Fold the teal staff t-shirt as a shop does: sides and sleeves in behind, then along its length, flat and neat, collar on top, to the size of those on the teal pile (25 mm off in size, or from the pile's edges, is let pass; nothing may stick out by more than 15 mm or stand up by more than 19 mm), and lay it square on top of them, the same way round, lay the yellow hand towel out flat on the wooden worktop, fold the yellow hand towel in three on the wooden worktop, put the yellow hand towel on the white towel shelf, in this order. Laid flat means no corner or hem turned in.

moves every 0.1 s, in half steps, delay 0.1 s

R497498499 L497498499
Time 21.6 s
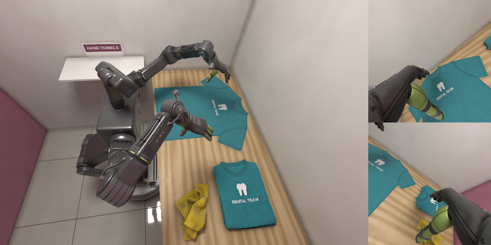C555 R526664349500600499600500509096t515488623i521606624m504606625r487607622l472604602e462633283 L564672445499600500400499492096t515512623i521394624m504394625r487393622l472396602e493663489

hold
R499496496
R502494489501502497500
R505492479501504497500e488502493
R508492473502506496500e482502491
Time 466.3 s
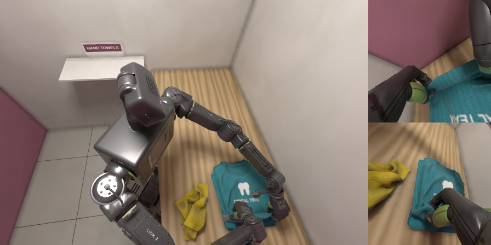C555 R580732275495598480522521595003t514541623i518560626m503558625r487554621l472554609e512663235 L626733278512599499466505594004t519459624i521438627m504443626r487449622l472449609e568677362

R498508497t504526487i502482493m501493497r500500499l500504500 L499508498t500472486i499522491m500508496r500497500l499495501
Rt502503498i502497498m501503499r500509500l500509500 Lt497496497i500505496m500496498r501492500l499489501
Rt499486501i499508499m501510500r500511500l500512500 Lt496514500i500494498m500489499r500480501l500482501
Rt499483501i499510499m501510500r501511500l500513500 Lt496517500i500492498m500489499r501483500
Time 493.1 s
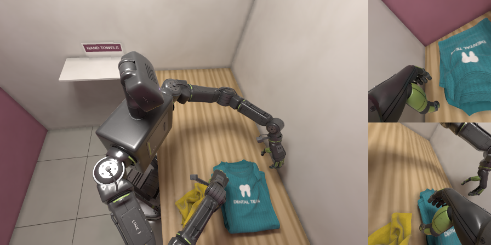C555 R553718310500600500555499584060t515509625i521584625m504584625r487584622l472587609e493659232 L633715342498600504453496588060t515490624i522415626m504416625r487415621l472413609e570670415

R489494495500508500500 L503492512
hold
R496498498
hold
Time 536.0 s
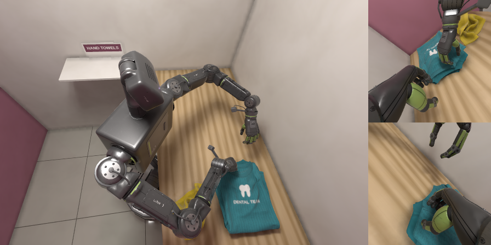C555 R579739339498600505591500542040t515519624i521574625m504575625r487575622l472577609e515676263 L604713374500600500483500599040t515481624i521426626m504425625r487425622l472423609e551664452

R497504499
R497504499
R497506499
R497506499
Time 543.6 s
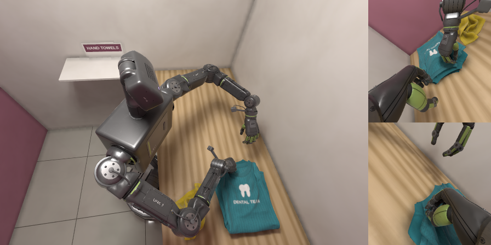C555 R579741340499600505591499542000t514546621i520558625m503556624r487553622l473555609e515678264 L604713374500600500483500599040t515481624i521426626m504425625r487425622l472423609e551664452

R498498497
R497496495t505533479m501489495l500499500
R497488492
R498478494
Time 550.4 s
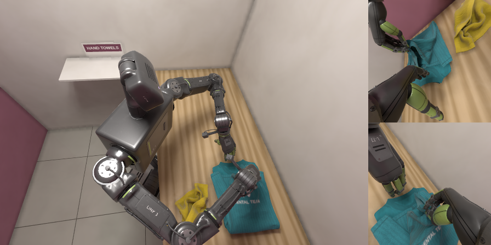C555 R590707316497600504584500554000t516547621i526556625m504557624r487553622l473554609e513658252 L567721353503596526451478584096t515512623i521394624m504394625r487394621l472397603e560674437

L469514458509492499500
L476518461509492499500
L486522469509494499500
L491528477
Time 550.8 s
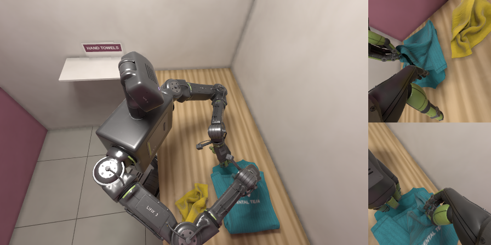C555 R590707316497600504584500554000t516547621i526556625m504557624r487553622l473554609e513658252 L562724345502595532446474580096t515512623i521394624m504394625r487394621l472397603e564680423

L496532483502498499500
L499534488
L500528493
L497520495
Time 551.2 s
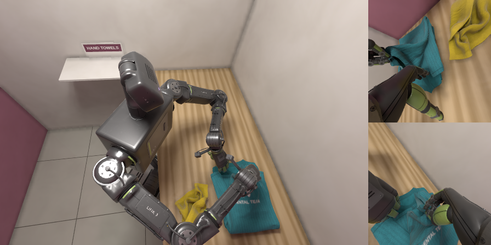C555 R590707316497600504584500554000t516547621i526556625m504557624r487553622l473554609e513658252 L562731342502594534445472579096t515512623i521394624m504394625r487394621l472397603e563684420

L498510497
hold
hold
hold
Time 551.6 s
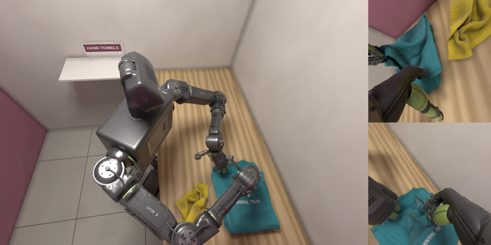C555 R590707316497600504584500554000t516547621i526556625m504557624r487553622l473554609e513658252 L562734342502594534445473579096t515512623i521394624m504394625r487394621l472397603e563685420

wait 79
L496502501
L494508499
L494512499
L496510498
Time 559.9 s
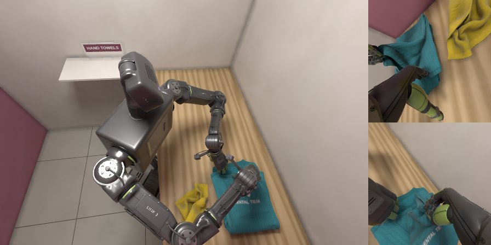C555 R590707316497600504584500554000t516547621i526556625m504557624r487553622l473554609e513658252 L562736342502594534445473579096t515512623i521394624m504394625r487394621l472397603e562686420

L497506499
L497502499
L497500499
L497500499
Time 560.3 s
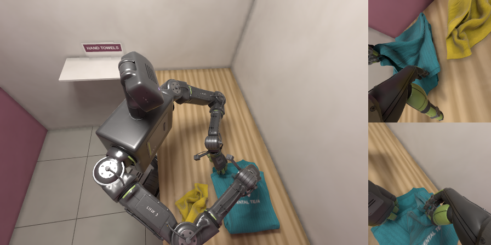C555 R590707316497600504584500554000t516547621i526556625m504557624r487553622l473554609e513658252 L562737342502594534445473579096t515512623i521394624m504394625r487394621l472397603e562686420

L497500499
L497500499
L497500499
L497500499
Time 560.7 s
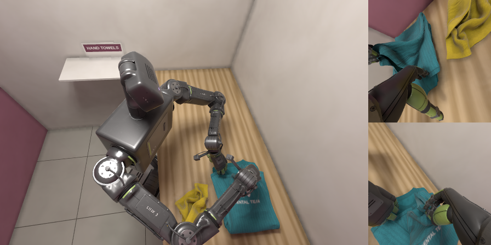C555 R590707316497600504584500554000t516547621i526556625m504557624r487553622l473554609e513658252 L562737342502594534445473579096t515512623i521394624m504394625r487394621l472397603e562686420

L497500499
L497500499
L497500499
L497502499
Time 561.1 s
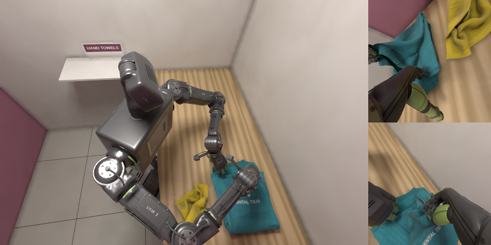C555 R590707316497600504584500554000t516547621i526556625m504557624r487553622l473554609e513658252 L562738342502594534445473579096t515512623i521394624m504394625r487394621l472397603e562687420

hold
hold
L498500501i501500500
hold
hold
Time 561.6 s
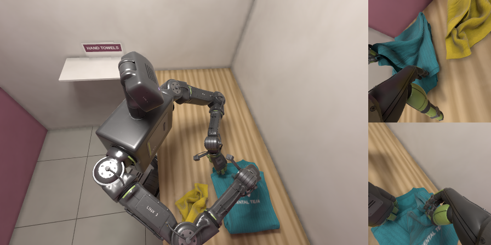C555 R590707316497600504584500554000t516547621i526556625m504557624r487553622l473554609e513658252 L562738342502594534445473579096t515512623i521394624m504394625r487394621l472397603e562687420

L497500499
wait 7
L500500500
L502500499
L506500501
L508500502
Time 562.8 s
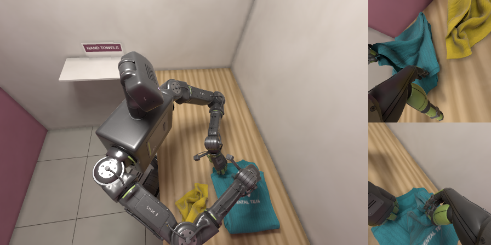C555 R590707316497600504584500554000t516547621i526556625m504557624r487553622l473554609e513658252 L562738341502594533445473579096t515512623i521395624m504394625r487394621l472397603e562687421

L513500501
L516500501
L514500503i500499499
L514498503i500500499
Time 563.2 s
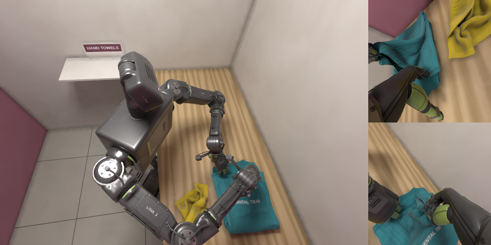C555 R590707316497600504584500554000t516547621i526556625m504557624r487553622l473554609e513658252 L565738342502594533445473579096t515512623i522395624m504394625r487394621l472397603e562686421

L514498503i499500499
L514500500i499501500
L513498501i499503501
L513498501i499505502
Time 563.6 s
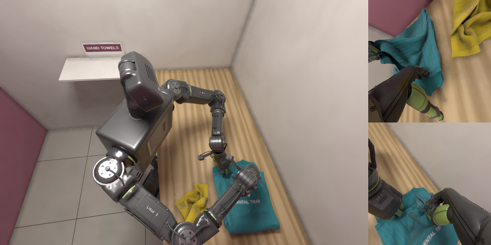C555 R590707316497600504584500554000t516547621i526556625m504557624r487553622l473554609e513658252 L568738342502594533445473579096t515512623i522396624m504394625r487394621l472397603e562685422

L513500501i499505502
L513500501i499506502
L511498502i499505501
L510498500i499502500
